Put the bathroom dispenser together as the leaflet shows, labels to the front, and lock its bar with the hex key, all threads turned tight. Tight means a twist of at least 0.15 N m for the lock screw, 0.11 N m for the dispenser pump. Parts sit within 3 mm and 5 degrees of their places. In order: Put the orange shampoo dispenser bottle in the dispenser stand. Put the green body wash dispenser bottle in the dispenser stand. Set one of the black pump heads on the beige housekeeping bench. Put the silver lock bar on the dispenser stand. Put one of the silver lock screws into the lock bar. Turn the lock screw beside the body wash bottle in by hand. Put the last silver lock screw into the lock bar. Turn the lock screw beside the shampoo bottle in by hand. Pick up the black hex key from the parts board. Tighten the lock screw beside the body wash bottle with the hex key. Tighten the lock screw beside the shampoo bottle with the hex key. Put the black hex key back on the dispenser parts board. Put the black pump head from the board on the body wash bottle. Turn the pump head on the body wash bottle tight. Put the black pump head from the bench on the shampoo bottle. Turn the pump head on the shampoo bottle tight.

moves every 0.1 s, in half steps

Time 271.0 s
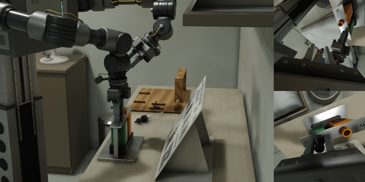C516 R478649646501600501528499596032e435558609 L481606676426565482547530417033e526545752

hold
hold
hold
R500500500500506500500
R500500500500510500500
hold
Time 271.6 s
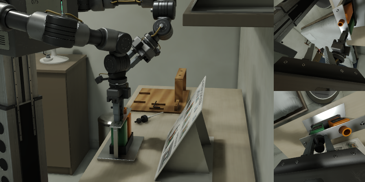C516 R478649646501600501531499595032e435559609 L481606676426565482547530417033e526545752

hold
R500500500500500500500
hold
hold
hold
hold
R500500500500500500516
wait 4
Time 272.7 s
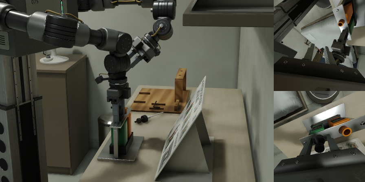C516 R478649646501600501530499595048e435559609 L481606676426565482547530417033e526545752

hold
R498496499 L501502503
R498488499 L507510509499498496500
R500476500e503470499 L516526520498496489500
R502460501499500497500e501454496 L529546540496494480500
R502444501499500491500e496446486 L538562556495492471500
